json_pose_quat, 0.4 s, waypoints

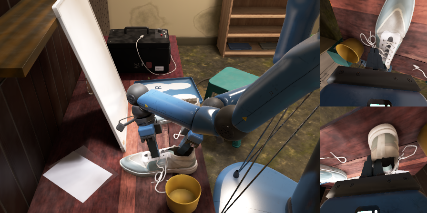R 395 15 57, 42 6 -91, -12 99 1, 8. L 475 101 101, -31 20 -93, 19 -94 -27, 0. Base. Camera 293 772 825, 19 -78 -60, -97 -25 1
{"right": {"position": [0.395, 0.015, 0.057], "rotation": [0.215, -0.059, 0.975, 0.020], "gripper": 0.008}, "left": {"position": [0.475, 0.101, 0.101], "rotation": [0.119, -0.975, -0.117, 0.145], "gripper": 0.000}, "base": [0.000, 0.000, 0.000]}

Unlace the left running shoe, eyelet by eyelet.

{"right": {"position": [0.394, 0.014, 0.054], "rotation": [0.211, -0.058, 0.976, 0.019], "gripper": 0.000}, "left": {"position": [0.475, 0.102, 0.101], "rotation": [0.118, -0.975, -0.115, 0.149], "gripper": 0.019}}
